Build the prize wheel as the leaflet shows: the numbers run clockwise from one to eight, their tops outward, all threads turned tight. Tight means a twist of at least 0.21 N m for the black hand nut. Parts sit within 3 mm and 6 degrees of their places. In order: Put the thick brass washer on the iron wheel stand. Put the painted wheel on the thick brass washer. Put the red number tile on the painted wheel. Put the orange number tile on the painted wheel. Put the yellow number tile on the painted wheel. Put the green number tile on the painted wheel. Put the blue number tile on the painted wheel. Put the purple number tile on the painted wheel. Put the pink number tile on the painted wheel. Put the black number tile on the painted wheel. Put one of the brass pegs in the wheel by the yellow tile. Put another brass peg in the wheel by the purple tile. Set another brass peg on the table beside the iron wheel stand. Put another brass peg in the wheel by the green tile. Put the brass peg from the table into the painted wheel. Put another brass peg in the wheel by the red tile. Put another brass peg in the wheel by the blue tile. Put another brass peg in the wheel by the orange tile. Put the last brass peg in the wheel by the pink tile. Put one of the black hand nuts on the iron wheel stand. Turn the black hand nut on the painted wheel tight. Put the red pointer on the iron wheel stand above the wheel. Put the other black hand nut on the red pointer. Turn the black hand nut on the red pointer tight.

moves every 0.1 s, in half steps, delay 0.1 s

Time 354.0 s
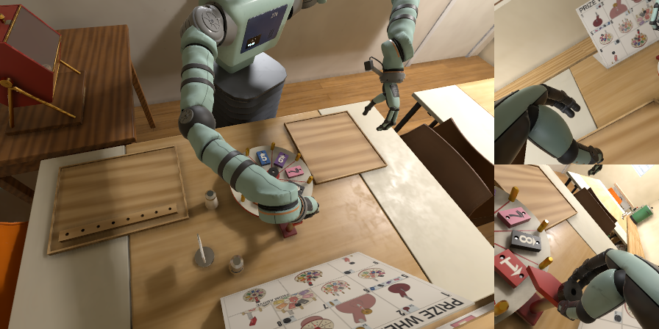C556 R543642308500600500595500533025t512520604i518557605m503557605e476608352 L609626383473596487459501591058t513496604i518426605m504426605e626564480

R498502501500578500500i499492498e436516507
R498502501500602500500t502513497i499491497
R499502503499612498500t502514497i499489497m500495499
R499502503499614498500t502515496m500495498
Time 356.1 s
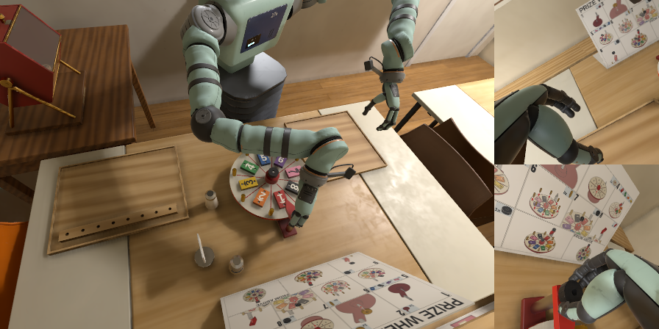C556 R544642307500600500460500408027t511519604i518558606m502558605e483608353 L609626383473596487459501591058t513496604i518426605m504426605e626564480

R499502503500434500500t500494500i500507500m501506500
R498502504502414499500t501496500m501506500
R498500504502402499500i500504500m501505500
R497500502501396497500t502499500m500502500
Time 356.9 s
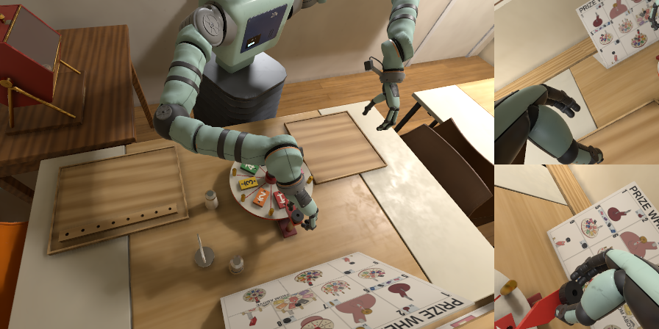C556 R544642308499600500575501434039t513514604i518565606m503565605e460608353 L609626383473596487459501591058t513496604i518426605m504426605e626564480

R498500501501396497500
R498500501501396497500
R498500501500402500500
R499500503500438500500
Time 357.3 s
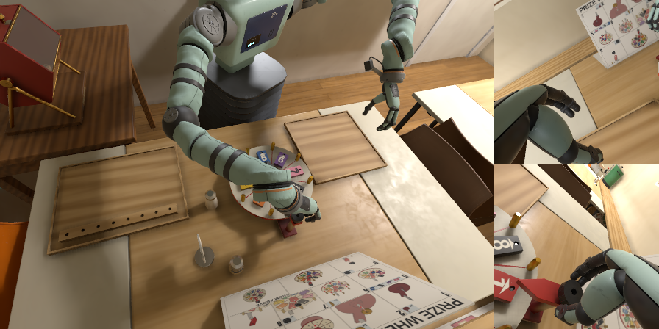C556 R543642308500600500600500506039t513514604i518565606m503565605e468609353 L609626383474596487459501591058t513496604i518426605m504426605e626564480

R500500504500478500500
R498500504500496500500
hold
hold
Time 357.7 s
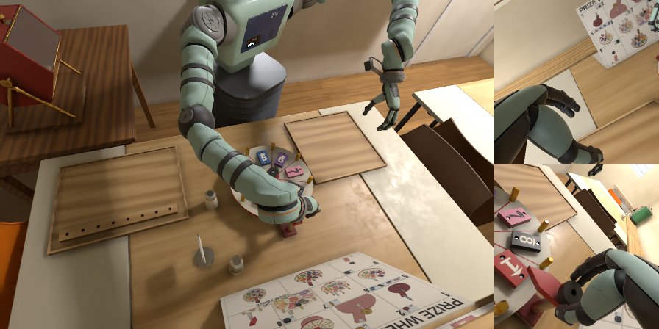C556 R543642308501600500594499534039t513514604i518565606m503565605e476607352 L609626383474596487459501591058t513496604i518426605m504426605e626564480

Rt500503500i500496500m500497500
Rt500505500i500494500m500495500
Ri500494500m500495500
Rt500504500i500494500m500495500
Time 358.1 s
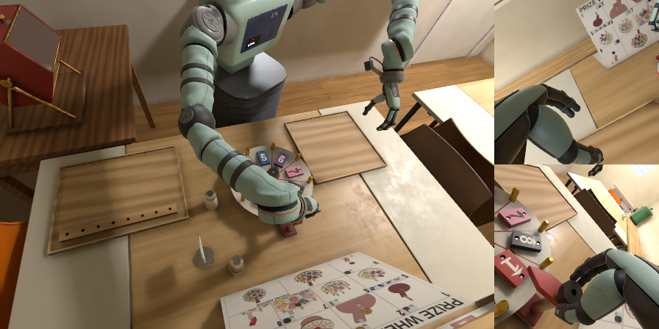C556 R543642308501600500594499534034t513516604i518562606m503563605e476607352 L609626383473596487459501591058t513496604i518426605m504426605e626564480

Rt500504500i500494500m500495500
Rt500499500i500494500m500495500
Ri500499500m500494500
Rt500503500i500496499m500499500
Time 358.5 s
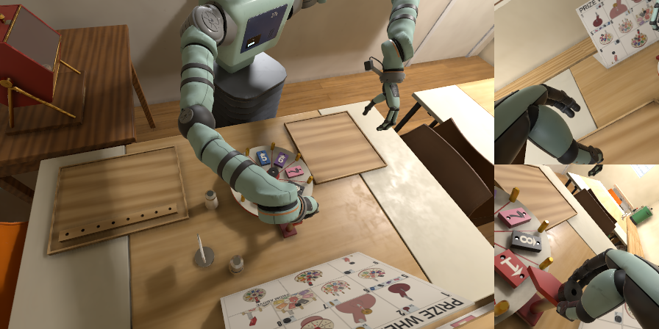C556 R543642308501600500594499534027t513518605i518557606m503557606e476607352 L609626383473596487459501591058t513496604i518426605m504426605e626564480

Rt501511498i500492498m501498499
Rt501517497i500489497m501497498
R498500501500504500500
R499500503500522500500t501515496i499488496m500495498
R499502503498546501500m500494498
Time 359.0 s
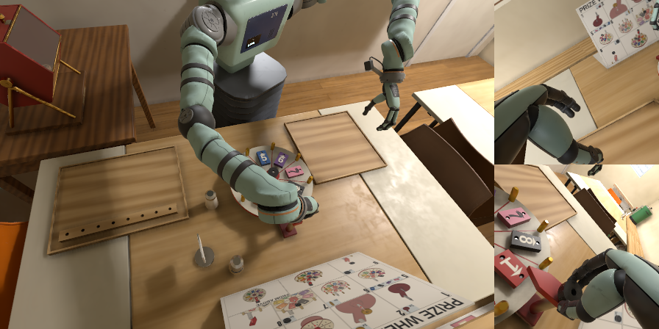C556 R543642308501600500595499533024t513519604i519556606m504557605e475607352 L609626383473596487459501591058t513496604i518426605m504426605e626564480

R498502501498578501500t503516496
R498502501500602500500t503517496i499487496
R498502501499612498500
R501502502499614498500e477488500
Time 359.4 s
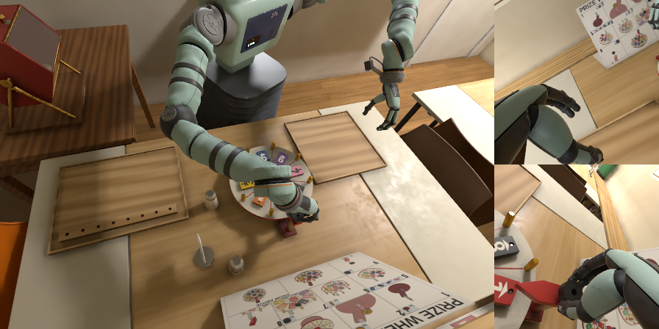C556 R544642308499600500598501479024t512520604i518556606m503556605e463608353 L609626383473596487459501591058t513496604i518426605m504426605e626564480

R501502502499614498500t503517496
R501502502499616498500
R501502502499616498500
R500502500500616500500
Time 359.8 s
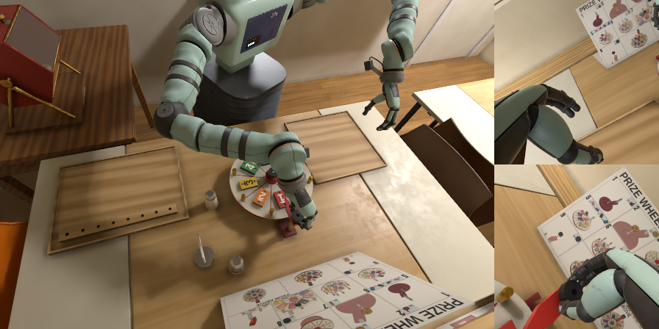C556 R544642307500600501547501412024t512520604i518556606m503556605e462606352 L609626383473596487459501591058t513496604i518426605m504426605e626564480

R500502500498616501500
R501500502498608504500
R501500502498566504500
Rt505517495
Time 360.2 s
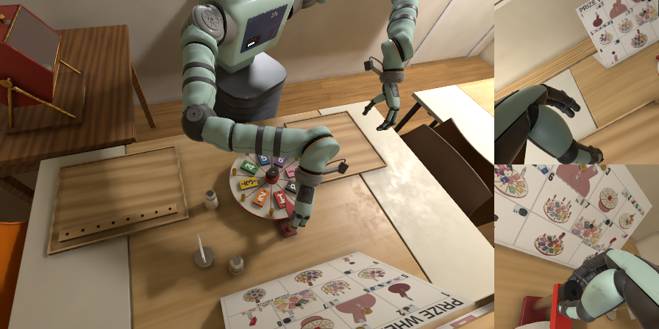C556 R544642307501600501465501406024t512520604i518556606m503556605e480607352 L609626383474596487459501591058t513496604i518426605m504426605e626564480

R499500503498504501500
hold
R501500502500500500500
Rt503513497i499490497m500496498
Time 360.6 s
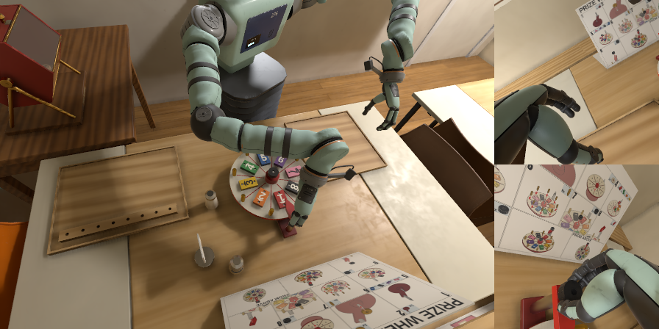C556 R544642307500600499456499410024t513520604i518556606m503556605e483607353 L608626383474596487459501591058t513496604i518426605m504426605e626564480

Rt501504499i500497499m500499499
R501500502500496500500t500499500i500501500m500501500
R501500502500488500500t500499500i500501500m500501500
R501500502500476500500t500498500i500502500m500502500
R501500502500456500500t501498500i500502500m500502500
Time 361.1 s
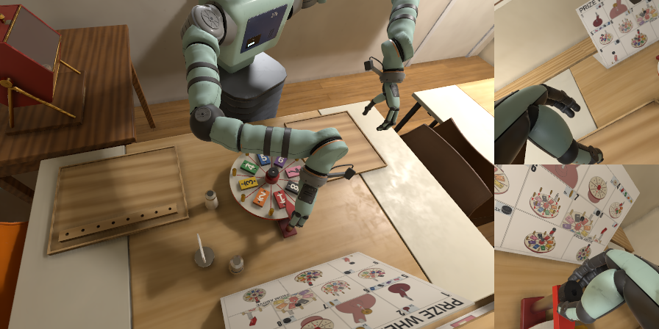C556 R544642307500600500460500409027t512518604i518558606m503558605e482607352 L609626383473596487459501591058t513496604i518426605m504426605e626564480

R500500504500434500500t501494500i500507500m500506500
R498502504502414499500t500495500i500507500m501508500
R498502504502402499500t500497500m500505500
R497500502500396500500
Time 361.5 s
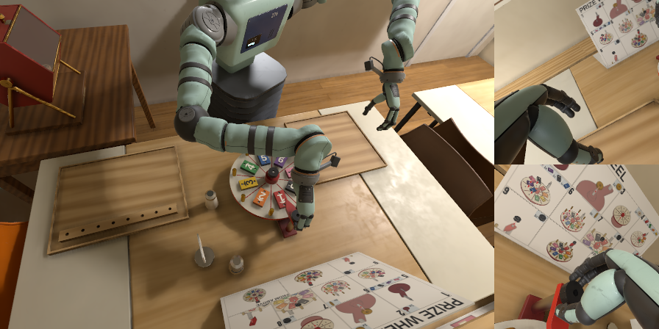C556 R544642307500600500506500400037t513514604i518564606m503563605e471607352 L609626383473596487459501591058t513496604i518426605m504426605e626564480

R497500502502394499500i499500500
R497500502501394497500t500501500
R497500502501396497500
R496498500502396499500
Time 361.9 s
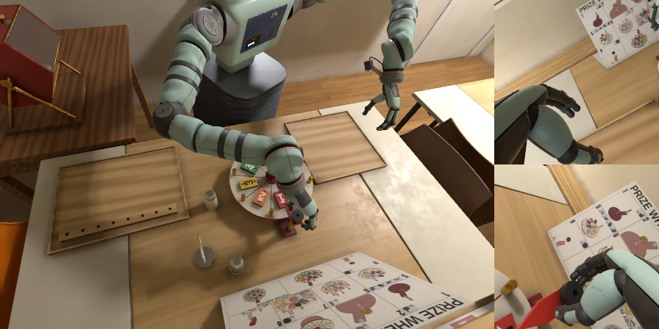C556 R544643308499600500575501434040t513513604i518565606m503566605e460607353 L609626383473596487459501591058t513496604i518426605m504426605e626564480

R497500499502396499500
R498500501501396497500
R499500503501402497500
R500500504502438499500
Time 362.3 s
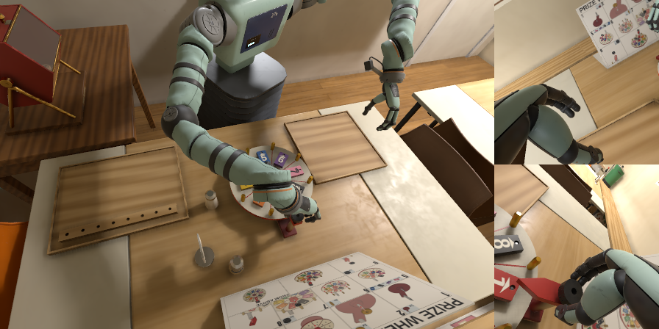C556 R543642308500600500600500506039t513514604i517565606m503566605e467608352 L609626383474596487459501591058t513496604i518426605m504426605e626564480

R500500504500478500500
hold
hold
Rt500502500i500496500m500497500
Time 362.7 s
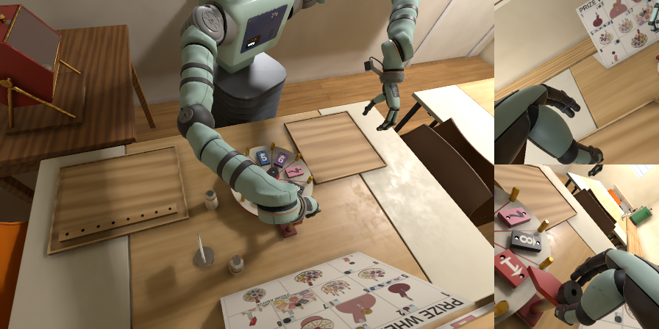C556 R543642308501600500594499534039t513514604i517565606m503566605e475607352 L609626383473596487459501591058t513496604i518426605m504426605e626564480

Rt500505500i500494500m500495500
Ri500493500m500495500
Rt500504500i500493500m500495500
Rt500499500i500493500m500495500
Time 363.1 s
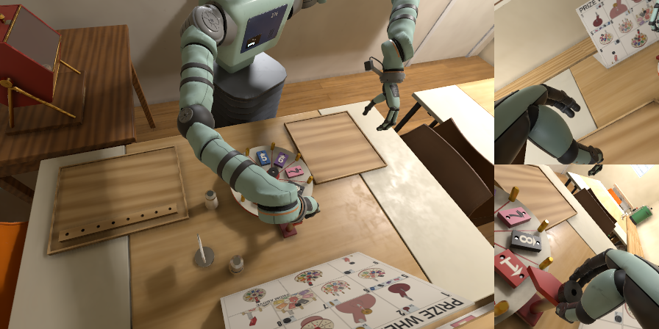C556 R544642308501600500594499533031t513517604i517560606m503562605e475607352 L609626383473596487459501591058t513496604i518426605m504426605e626564480

Ri500493499m500495500
Ri500498499m500495500
R498500501m500494500
Rt500502500i500496499m500499499
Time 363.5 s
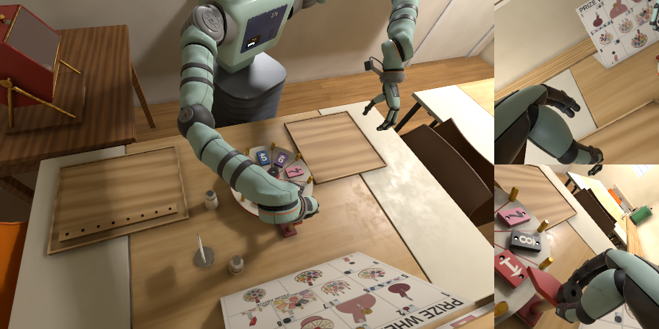C556 R544642308501600500594499533028t513516604i518556606m503556606e475607352 L609626383473596487459501591058t513496604i518426605m504426605e626564480

Rt501508499i500492498m501498498
Rt501514497i500488497m501496497
Rt501517496i499486496m501494498
R497500502500502500500
R497500502500522500500t501515497
R498502501500546500500
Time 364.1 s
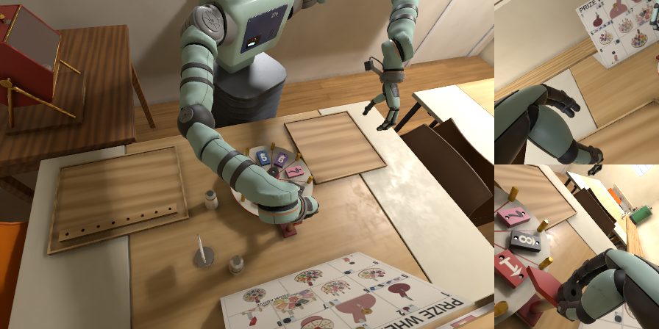C556 R544642308501600500594499533024t512519604i517555606m504555605e475607352 L609626383473596487459501591058t513496604i518426605m504426605e626564480

R497502502499578503500t502515497i500487496
R497502502499604503500
R498502501499612498500
R499502503499614498500e475490501
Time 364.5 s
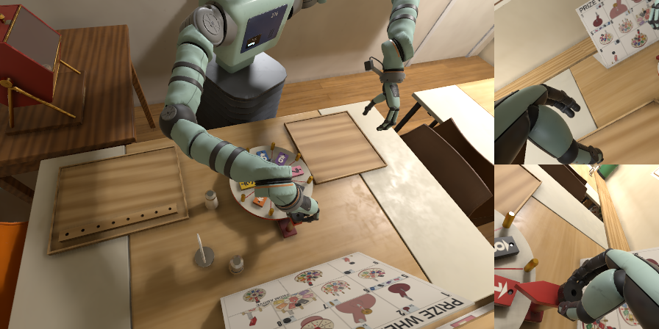C556 R544642308498600500598502479024t511519604i518555606m504556605e462607353 L609626383473596487459501591058t513496604i518426605m504426605e626564480

R499502503499616498500t504515497
R499502503499616498500
R499502503499616498500
R499502503498616501500t505514497
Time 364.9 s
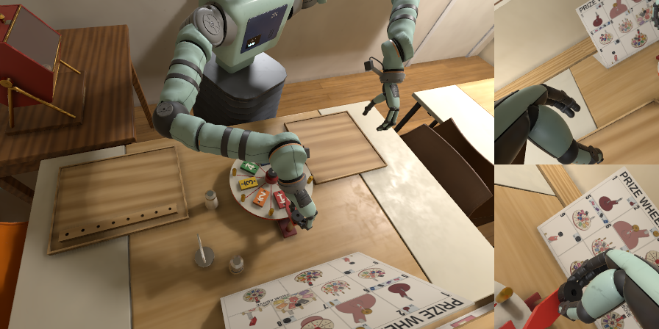C556 R544642307500600501547501412024t511519604i519555606m504556605e462605352 L609626383473596487459501591058t513496604i518426605m504426605e626564480

R501502502498616501500
R502502503498608501500
R502500503497566502500
hold
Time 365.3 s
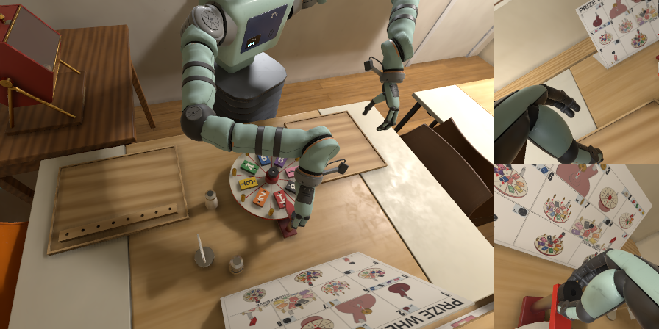C556 R543643307501600501465501406024t513519605i519555606m504555605e480606352 L609626383474596487459501591058t513496604i518426605m504426605e626564480

R502500503500504500500
R502500503500502500500
Rt505515496m500495498
hold
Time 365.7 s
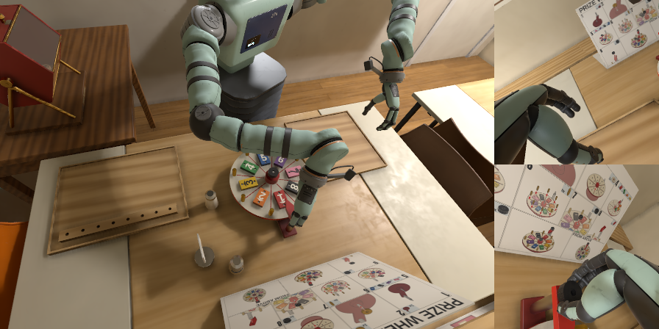C556 R543642307500600500456500410024t512519604i519555606m504555605e483606352 L608626383474596487459501591058t513496604i518426605m504426605e626564480

Rt504511498i499490497m500496499
R502500503500498500500t501504499i500496499m500498499
R504500502500496500500t500499500i500501500m500501500
R504500502500488500500t500499500i500501500m500501500
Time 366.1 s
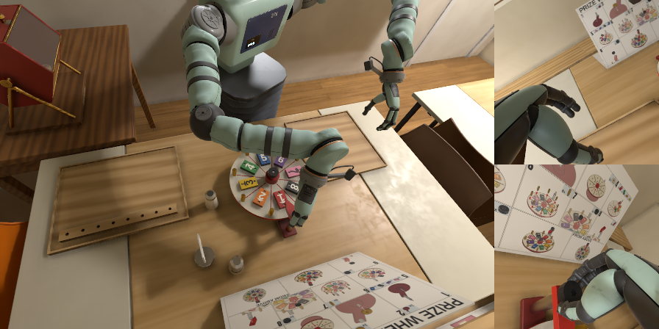C556 R544642307500600500457499410025t512518604i519556606m504556605e483606352 L609626383474596487459501591058t513496604i518426605m504426605e626564480

R502500503500476500500t500498500i500502500m500502500
R500500504500456500500t501497500i500502500m501502500
R500500504502434499500t501495500i500507499m501506499
R499500503502414499500i499510499m500508499
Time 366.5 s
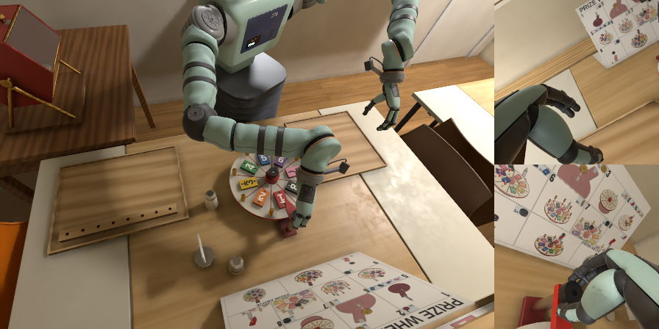C556 R544642307499600500481500402031t512516604i519559606m504560606e478606352 L609626383473596487459501591058t513496604i518426605m504426605e626564480

R498502504500402500500t500498500i499507499
R498502504499396498500i499503500m499503500
R497500502501394497500t500501500i500499500
R497500502502394499500m500499500
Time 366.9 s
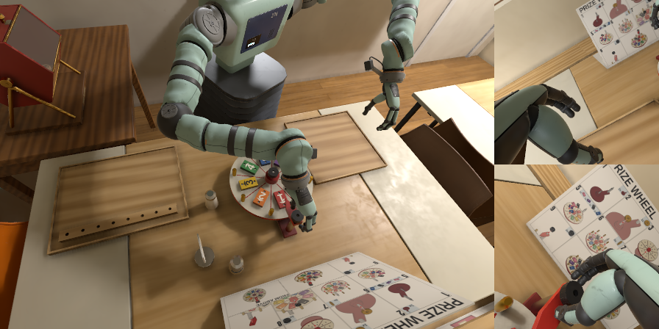C556 R544643308499600500552500415041t512513604i518567605m503566605e463606352 L609626383473596487459501591058t513496604i518426605m504426605e626564480

R497500502502396499500
R498500501502396499500
R498500501502396499500
R498500501502396499500
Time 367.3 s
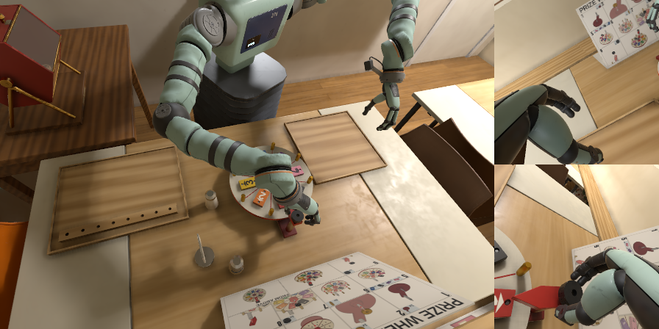C556 R544642308499600500597501477040t512514604i518565605m503566605e461607353 L609626383474596487459501591058t513496604i518426605m504426605e626564480

R498500501501402497500
R499500503501438497500
R500500504500478500500
hold
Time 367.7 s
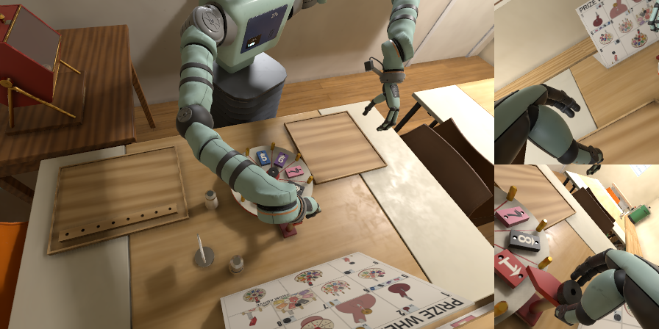C556 R544642308501600500594499533040t512514604i518565605m503566605e474607352 L609627383473596487459501591058t513496604i518426605m504426605e626564480

hold
Rt500502500i500497500m500498500
Rt500505500i500495500m500496500
Rm500496500
Rt500504500i500495500m500496500
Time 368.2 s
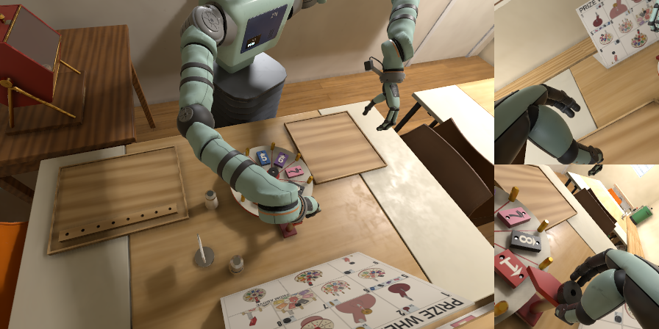C556 R544642308500600500594500534036t512515604i518563605m503564605e475607352 L609626383473596487459501591058t513496604i518426605m504426605e626564480

Rt500499500i500495500m500496500
Rm500496500
Ri500495500m500496500
Ri500495500m500496500
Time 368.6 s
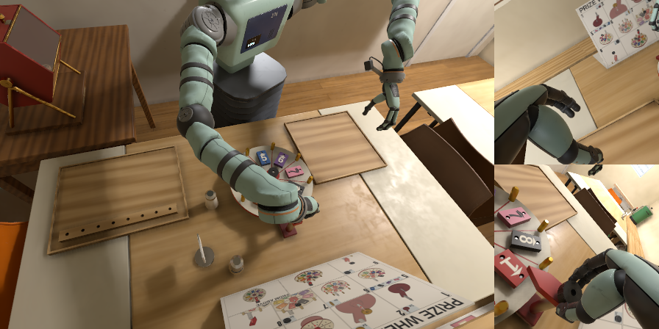C556 R544642308500600500594500533030t512516605i518557605m503559605e475607352 L609626383473596487459501591058t513496604i518426605m504426605e626564480

Ri499500500m500496500
Ri500501500m500496500
Rt500502500i500498499m500501500
Rt501509499i500493499m500499499
Rt501513498i500490498m500497499
Rt501510498i500492498
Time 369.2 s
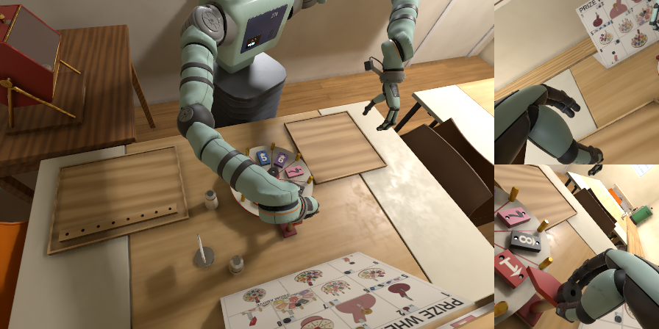C556 R544642308500600500594500533026t513517604i518555606m503556605e475607352 L609626383473596487459501591058t513496604i518426605m504426605e626564480

R498502501500502500500t501511498i499491498
R497502502500522500500
R497502502500546500500t501511498m500497499
R498502501500578500500t501513497i499490496m500496498
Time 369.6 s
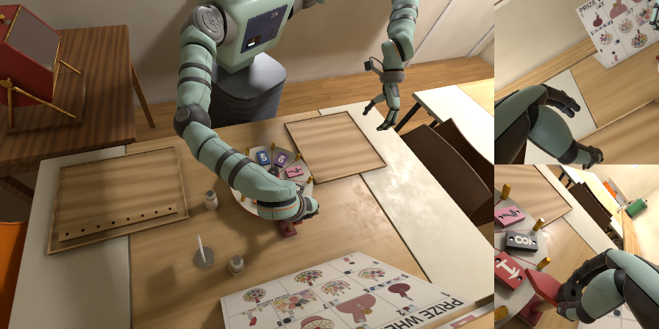C556 R544642308500600500598500522025t512518604i518555606m503556605e473607352 L609626383473596487459501591058t513496604i518426605m504426605e626564480

R498502501500604500500t502514497i499488496m500495498
R498502501500612500500t502515497
R499502503500614500500
R499502503499616498500
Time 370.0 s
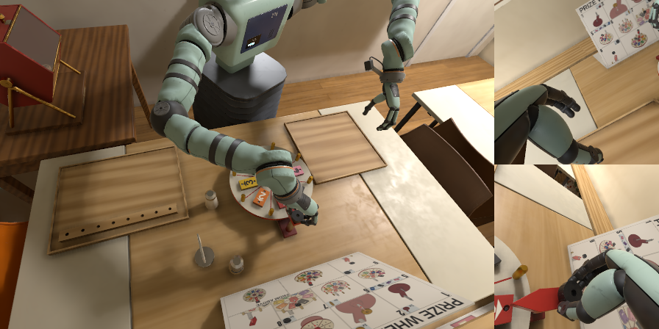C556 R544642308499600501586501449024t512519604i517555605m503556605e460605352 L609626383473596487459501591058t513496604i518426605m504426605e626564480

R498502501499616498500i500487496m501494498
R498502501497616499500
R498502501498616501500
R500502500498616501500
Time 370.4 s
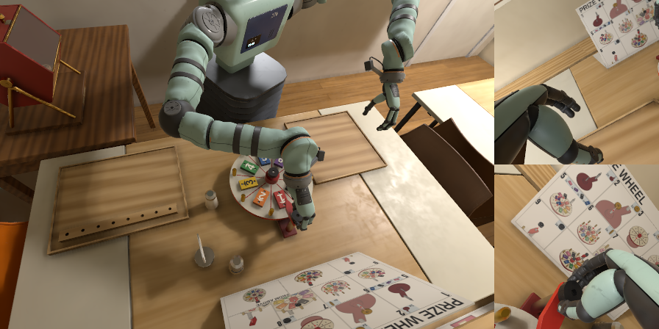C556 R544642307500600501517501401024t512519604i519555606m504556605e465603351 L609626383473596487459501591058t513496604i518426605m504426605e626564480

R501502502498608501500
R499500503498566501500
R500500504499524503500
hold
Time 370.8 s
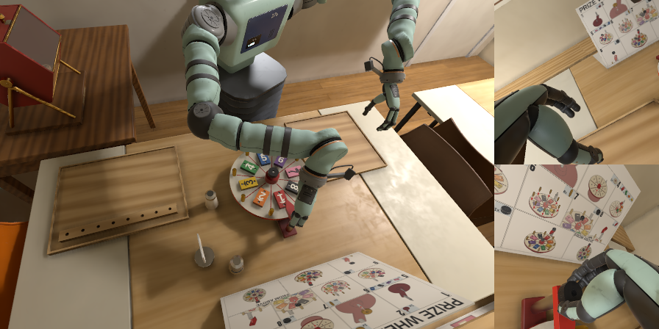C556 R544642307501600500456500410024t512519604i519554605m504556605e482603352 L609627383473596487459501591058t513496604i518426605m504426605e626564480

R500502504498500501500
hold
hold
R500500504500498500500t502511498i499491498m500496499
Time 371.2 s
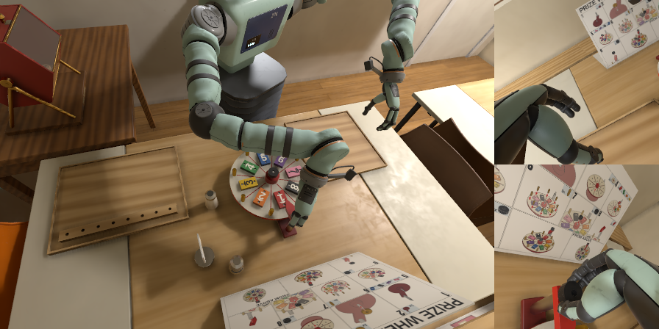C556 R544642307500600499456499410024t512519604i519554605m504556605e483603352 L609626383473596487459501591058t513496604i518426605m504426605e626564480

R502500503502496499500t501504499i499497499m500498499
R502500503502488499500t500499500i500501500m500501500
R500500504500476500500t500498500m500501500
R500500504500456500500t500498500i500501500m500502500
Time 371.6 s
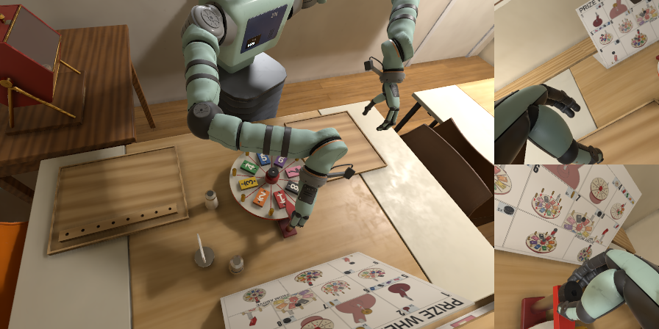C556 R544642307500600500462500407027t512518604i518557606m503557605e482604352 L609626383473596487459501591058t513496604i518426605m504426605e626564480

R500502504500434500500t500498500i500501500m500502500
R499502503500414500500t500495500i500506500m500506500
R499500503502402499500i500509499m500507499
R498500504502396499500t501498500i499508499
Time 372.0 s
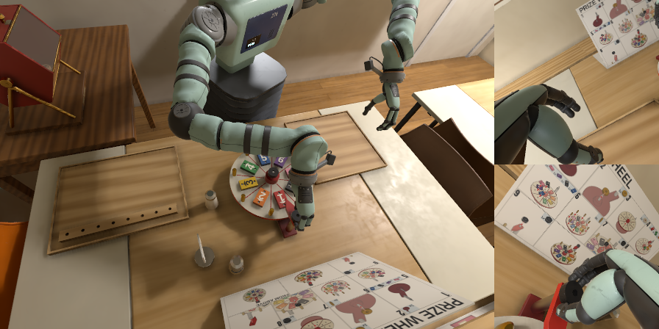C556 R544643307499600500515500401034t512515604i519561606m503562605e471604351 L609626383473596487459501591058t513496604i518426605m504426605e626564480

R498502504501394497500i499503500m500502500
R497500502501396497500
R496500500501396497500i500499500
R498500501502396499500
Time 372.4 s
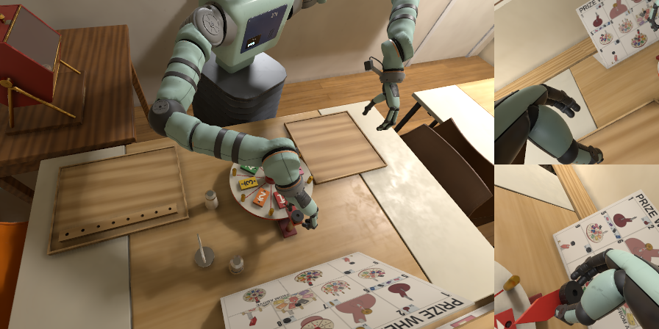C556 R544642308499600500581501441040t513513604i518566606m503565605e459604352 L609626383473596487459501591058t513496604i518426605m504426605e626564480

R498500501502396499500
R498500501502394499500
R499500503501400497500
R500500504499438498500
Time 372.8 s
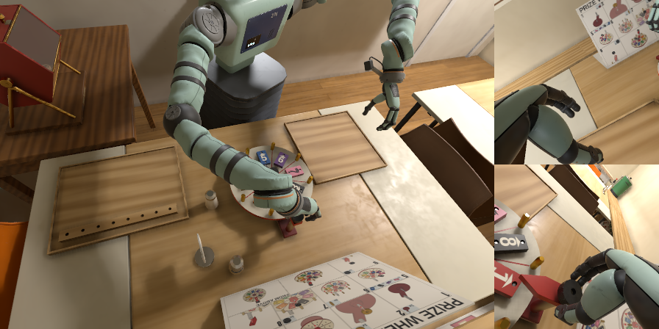C556 R543642308500600500599500516039t513514604i518565605m503565605e467607352 L609626383474596487459501591058t513496604i518426605m504426605e626564480

R500500504500478500500
hold
hold
Rt500503500i500497500m500497500
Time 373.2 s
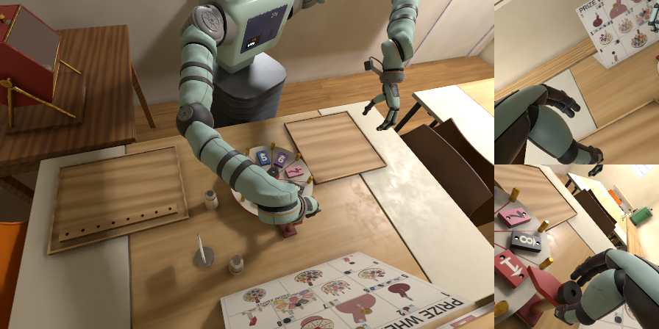C556 R544642308501600500594499534039t513514604i518565605m503565605e475606352 L609626383474596487459501591058t513496604i518426605m504426605e626564480

Rt500505500i500495500m500495500
Rm500495500
Rt500504500i500495500m500495500
Rt500499500i500495500m500495500
Ri500495500m500495500
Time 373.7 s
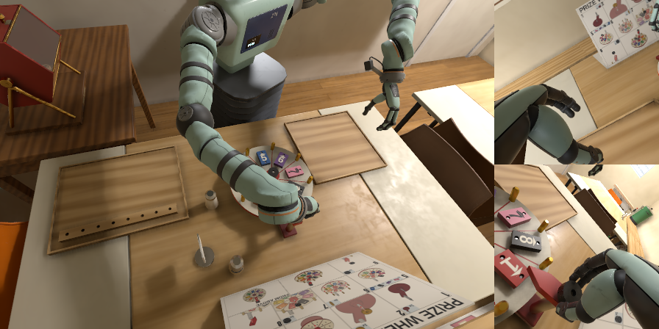C556 R544642308501600500594499534031t513517605i518560605m503560605e475606351 L609626383473596487459501591058t513496604i518426605m504426605e626564480

Ri500495500m500495500
Ri500497500m500495500
Rt500505499m500499499
Rt501511498i499495498m500498498
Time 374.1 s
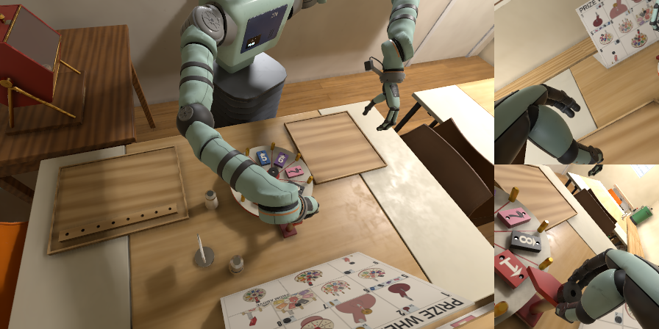C556 R544642308501600500594499534027t513516605i518556606m503555606e475606352 L609626383473596487459501591058t513496604i518426605m504426605e626564480

Rt501517497i499491497m500496498
Rt501516497i499490497m500495498
R498500501500504500500t500510498i500492498
R498500501500522500500
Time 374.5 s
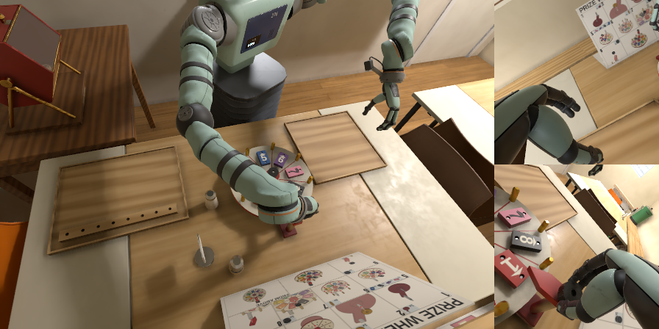C556 R544642308501600500594499533024t513519604i517555605m503556605e475606351 L609626383473596487459501591058t513496604i518426605m504426605e626564480

R498502501498546501500t500511498
R498502501498578501500t501513497i499491497m501494498
R498502501500604500500t501515496i499490497
R498502501500612500500
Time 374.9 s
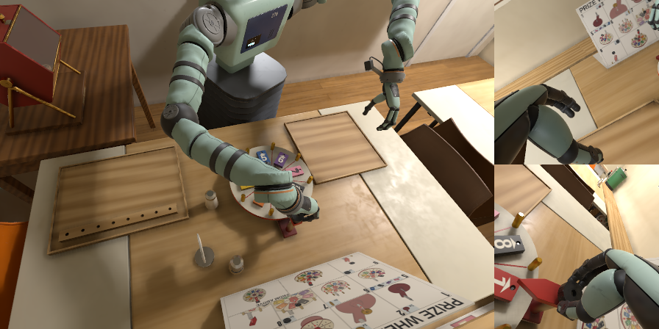C556 R544643308499600500599501489024t512519604i518555605m503556605e465606352 L609626383473596487459501591058t513496604i518426605m504426605e626564480

R499502503499614498500m500493498
R499502503499616498500i499489497
R499502503499616498500
R500502500497616499500
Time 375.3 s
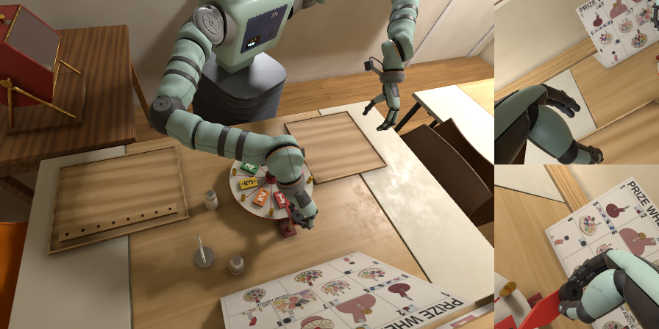C556 R544643308500600501557501418024t512520604i518556605m503556605e460602352 L609626383473596487459501591058t513496604i518426605m504426605e626564480

R500502500498616501500
R498502501498616501500
R499500503498608501500
R499500503497566502500
